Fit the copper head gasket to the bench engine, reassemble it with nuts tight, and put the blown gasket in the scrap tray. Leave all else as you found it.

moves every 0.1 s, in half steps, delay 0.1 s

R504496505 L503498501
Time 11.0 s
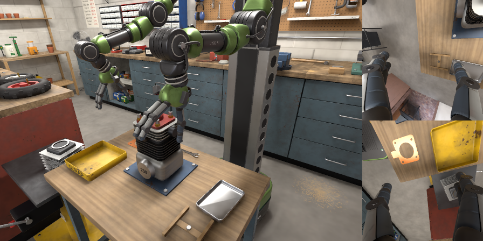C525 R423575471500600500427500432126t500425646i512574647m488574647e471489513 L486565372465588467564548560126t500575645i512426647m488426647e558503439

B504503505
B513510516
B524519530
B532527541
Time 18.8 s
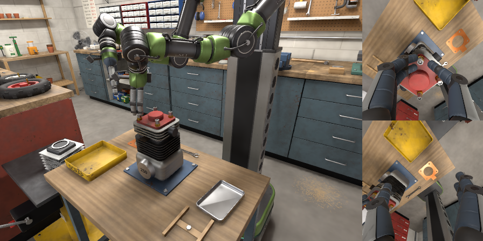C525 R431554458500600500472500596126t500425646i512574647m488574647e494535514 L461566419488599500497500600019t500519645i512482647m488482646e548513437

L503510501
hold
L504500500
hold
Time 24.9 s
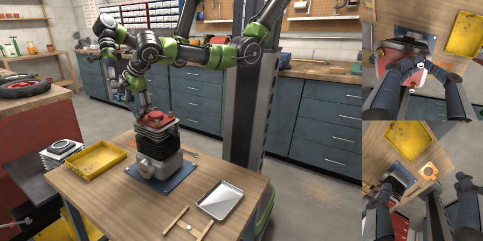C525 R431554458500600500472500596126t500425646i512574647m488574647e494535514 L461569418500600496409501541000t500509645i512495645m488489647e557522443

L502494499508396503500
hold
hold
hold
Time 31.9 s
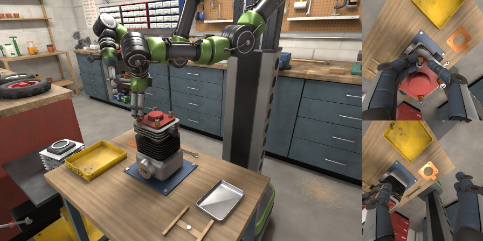C525 R431554458500600500472500596126t500425646i512574647m488574647e494535514 L462568420487599501504500600017t500518646i512483646m488483647e548512436

Lt500495500i500505500m500506500
Lt500495500i500505500m500506500
L503498503500492500500t500497500i500505500m500500499
L502498504498450496500t500496498i500502499m500504498
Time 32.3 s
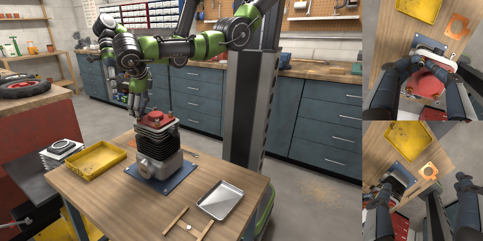C525 R431554458500600500472500596126t500425646i512574647m488574647e494535514 L462568419485599506537500593006t500512646i512488647m488489648e543507434

L500498506500406494500t500491496i500506497m500509496
L498498505501372491500t500490495i500506497m500510496
L498496505502358490500
L497496503505354491500m500510496
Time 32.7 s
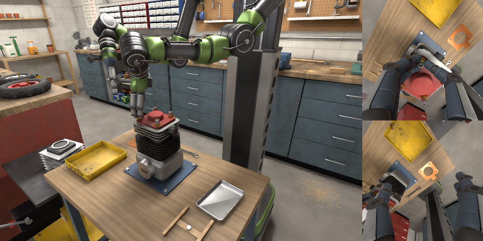C525 R431554458500600500472500596126t500425646i512574647m488574647e494535514 L462568419488599499497501600004t500511645i512490646m488489647e549513437

L498496501508354492500t500492496
L497496499508352494500t500492496i500506497
L499496498509352496500t500491496m500511495
L500496496510352498500t500490495i500506497m500512495
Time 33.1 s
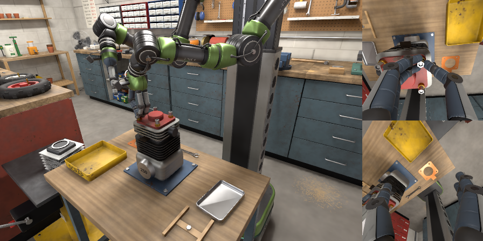C525 R431554458500600500472500596126t500425646i512574647m488574647e494535514 L461568419497600495425501566002t500509644i512491646m488490647e556521442

L503494497511360500500t500489495
L503494497508400503500
L504494498503444503500
hold
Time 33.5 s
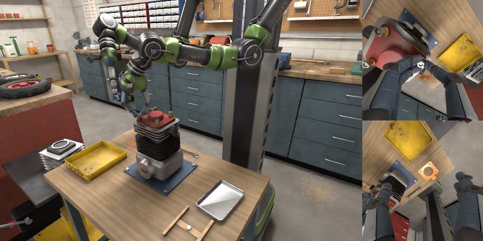C525 R431554458500600500472500596126t500425646i512574647m488574647e494535514 L460568418500600500400500495001t500509644i512492645m488492646e559525447

hold
hold
hold
L504496500500502500500t500494498i500503499m500505498
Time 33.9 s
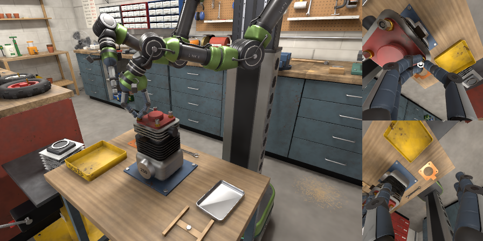C525 R431554458500600500472500596126t500425646i512574647m488574647e494535514 L460568418500600500401500486001t500509644i512491645m488492646e560525447

L504498500498508501500t500501500i500501500m500501500
L503498503498518501500t500501500i500499500m500498500
L503498503497534499500t500503500i500497500m500497500
L504498505496568500500t500503500i500496500m500496500
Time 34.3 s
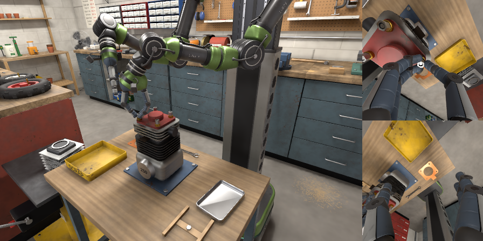C525 R431554458500600500472500596126t500425646i512574647m488574647e494535514 L460568418500600499401499490003t500511645i512490646m488491646e560525447

L504500505492602501500t500505500i500494500m500493500
L504500505491626504500t500505500i500493500m500494500
L504498505492636506500i500496500
L504496505492638508500t500502501i500498501
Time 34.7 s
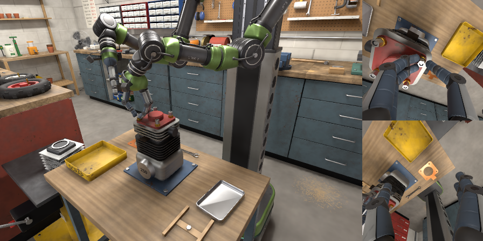C525 R431554458500600500472500596126t500425646i512574647m488574647e494535514 L461568419499600496407501536014t500516645i512484646m488485646e559524445

L506498504495640509500t500501501
L507498501496640510500
L509496501498634510500t500501500
L507496501499596509500
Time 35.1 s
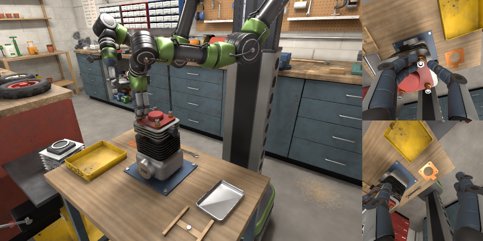C525 R431554458500600500472500596126t500425646i512574647m488574647e494535514 L461568419492600495459501591018t500518646i512482647m488483646e553518440

L505496502502554504500
hold
hold
L504498500500500500500
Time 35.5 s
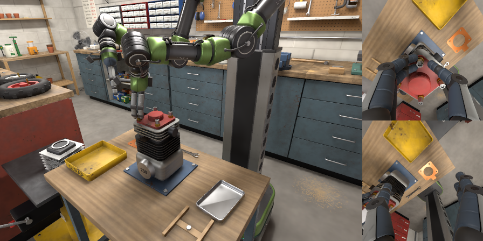C525 R431554458500600500472500596126t500425646i512574647m488574647e494535514 L462568420487599500501500600019t500519646i512482647m488483646e549513437

hold
hold
hold
L503500497500542504500t500495500i500505500m500505500
L505498496500576506500
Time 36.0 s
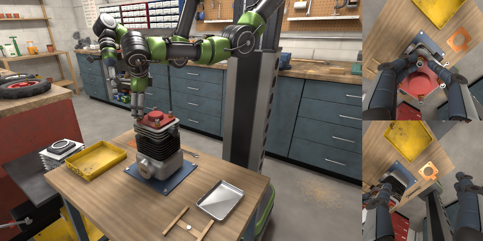C525 R431554458500600500472500596126t500425646i512574647m488574647e494535514 L462568420487599500501500600019t500519646i512482647m488483646e548513437

L505496496500576506500t500495500i500505500
L506496500t500495500i500505500m500505500
Lt500495500i500505500m500505500
L505498502499494498500t500495500i500506500m500499500
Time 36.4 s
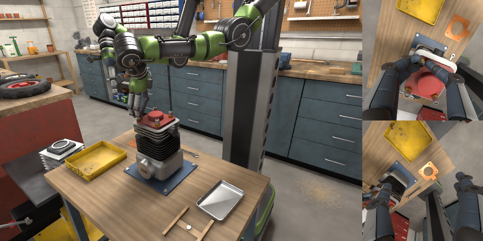C525 R431554458500600500472500596126t500425646i512574647m488574647e494535514 L462568419485599505535501594008t500513646i512488647m488488647e544507434

L502498504500450496500t500499500i500506500m500499500
L500498504500406494500t500495498i500503498m500505498
L500498504501372491500t500492496i500505497m500509497
L500498504502358490500t500488494i500506496m500512495
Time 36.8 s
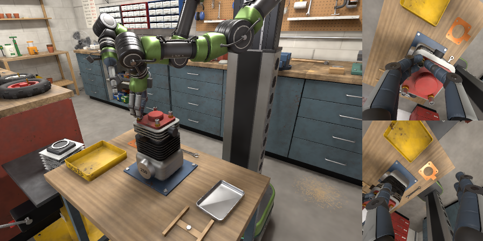C525 R431554458500600500472500596126t500425646i512574647m488574647e494535514 L462568419486599502516500599003t500511646i512492647m488488647e546510436

L497496503505354491500t500488494i500507497
L498496501508352492500t500487494i500507497m500513495
L497496499508352494500
L499496498509352496500m500513495
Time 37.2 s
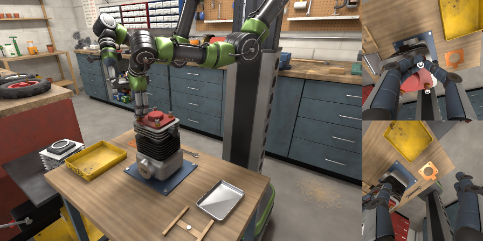C525 R431554458500600500472500596126t500425646i512574647m488574647e494535514 L461568419494600495440501580001t500509645i512493646m488489647e555520441

L501496497510352498500
L503494497509360501500
L504494498505398502500
L504496498503444503500
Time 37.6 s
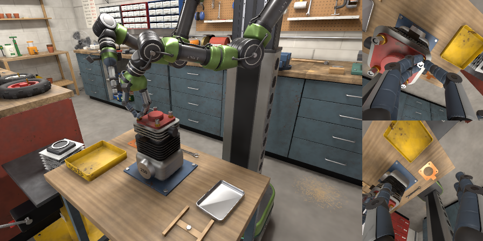C525 R431554458500600500472500596126t500425646i512574647m488574647e494535514 L460568418501600499401501511000t500509645i512493646m488491646e559524446

L503496501
hold
hold
hold
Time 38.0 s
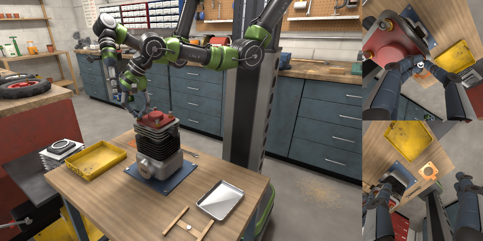C525 R431554458500600500472500596126t500425646i512574647m488574647e494535514 L460568418500600500401500486000t500509645i512493646m488491647e560525447

L503496503498502501500t500494497i500504498m500505498
L503498503497508499500t500501500i500501500m500501500
L503498503497518499500t500502500i500499500m500499500
L503498503497536499500t500502500i500497500m500497500
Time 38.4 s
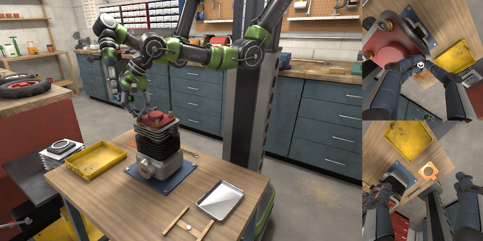C525 R431554458500600500472500596126t500425646i512574647m488574647e494535514 L460568418500600500401499488002t500511645i512492646m488490647e560525447

L504498505496568500500t500503500i500496500m500496500
L505498507492602501500t500506500i500492500m500493500
L505498507491626504500t500506500i500491500
L504498505492636506500i500492500
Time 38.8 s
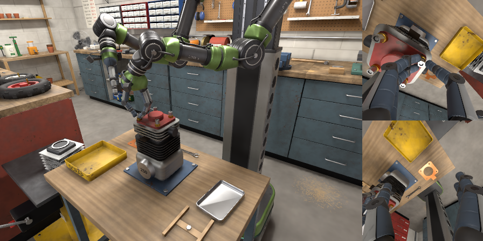C525 R431554458500600500472500596126t500425646i512574647m488574647e494535514 L461568419499600497404500527013t500515645i512486646m488485647e559524446

L505498502492640508500i500497500m500499500
L505498502493640509500
L507498501496640510500i500501500
L507496501498632510500
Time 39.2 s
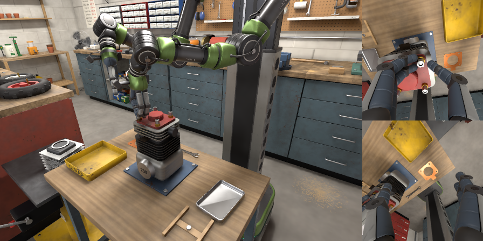C525 R431554458500600500472500596126t500425646i512574647m488574647e494535514 L461568419492600495450501587019t500518645i512481646m488483647e555520441

L507496501500596506500
L505496502502554504500
hold
L504498500
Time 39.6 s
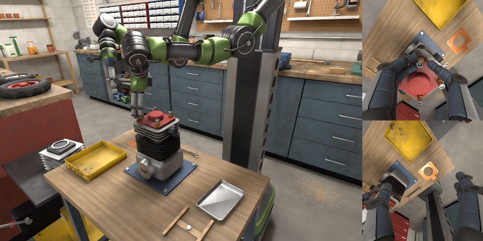C525 R431554458500600500472500596126t500425646i512574647m488574647e494535514 L461568420487599500500500600019t500518645i512482646m488483647e549513437

hold
hold
L505498496499542503500t500496500i500504500m500506500
L505498496500578506500
L506496498500578506500t500495500i500504500m500506499
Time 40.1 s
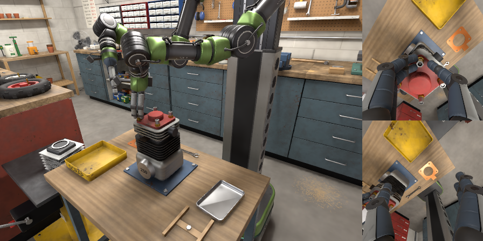C525 R431554458500600500472500596126t500425646i512574647m488574647e494535514 L462568419487599500504500600017t500518645i512483646m488484647e548512436

Lt500495500i500504500m500506499
L505498502500514500500t500495500i500504500m500503500
L505498502500492500500t500495500i500504500m500500499
L502498504498450496500t500501500i500504500m500500499
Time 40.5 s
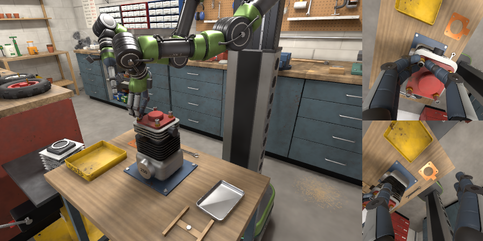C525 R431554458500600500472500596126t500425646i512574647m488574647e494535514 L462568419485599505537500593006t500512645i512488646m488488647e543506434

L500498504500406494500t500501500i500505500
L498498505501372491500i500505500
L500498504502358490500i500505500m500500501
L499496503505354491500t500496498i500502499m500503499
